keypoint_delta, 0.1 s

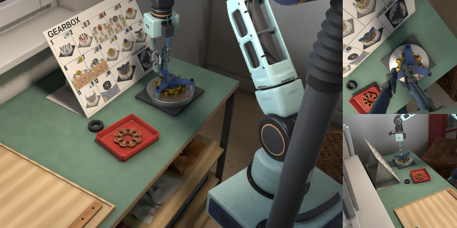R -9 775 1203, 0 100 0, 87 0 50, 19. Base. Camera 903, 2 63 77, 100 -4 0

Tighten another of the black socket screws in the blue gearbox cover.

R499500486513500487488500513 B500500500
